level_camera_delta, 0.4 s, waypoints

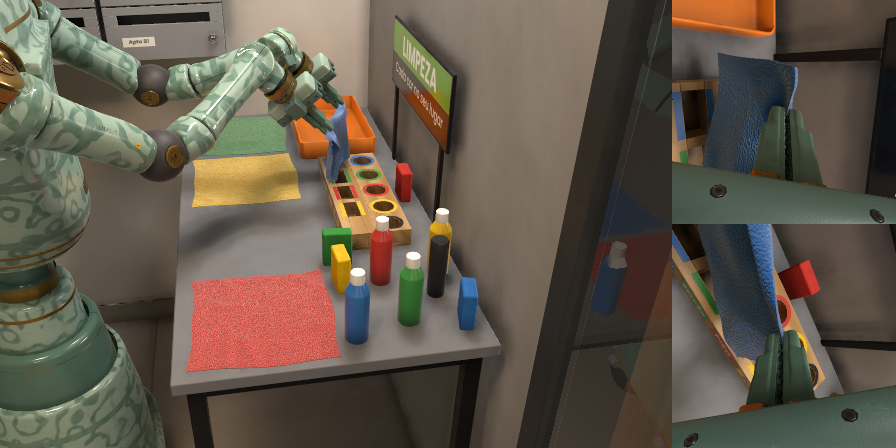R -23 565 1321, 66 72 22, 75 -66 -8, 2. L 1 571 1486, 63 70 35, 76 -64 -8, 2. Base. Camera 763, 0 52 85, 100 0 0

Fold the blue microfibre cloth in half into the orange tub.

R500500500500500500499 L500500500500500500498 B532510527
